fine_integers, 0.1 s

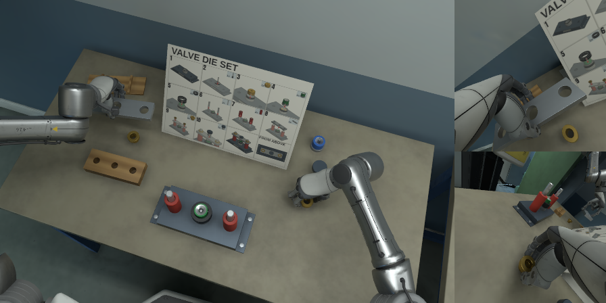R 576 -331 29, 0 0 -100, -29 96 0, 33, tips 14 25 134, 26 74 136, 6 74 136, -11 44 71. L 681 281 138, 1 0 -100, -99 -13 -1, 50, tips 13 -17 134, 27 -83 136, 8 -83 135, -11 -46 60. Base. Camera 174 -203 1157, 40 11 -91, 26 -97 -1
57569,-33140,2916,4634,-31060,-7,3274,1434,2500,13436,2610,7398,13592,641,7392,13573,-1094,4378,7104,68111,28129,13809,-23541,20756,-136,5000,1299,-1660,13419,2661,-8258,13565,762,-8303,13534,-1120,-4635,6033,0,0,0

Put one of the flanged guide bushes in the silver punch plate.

57522,-33185,2941,4636,-31071,0,1820,1434,2600,13436,2510,7198,13592,641,7291,13573,-1097,4405,7032,64098,24533,15721,-23326,21117,-50,3551,1507,-4897,12592,2384,-6553,13162,665,-6663,13034,-1117,-4580,6042,0,9,-2
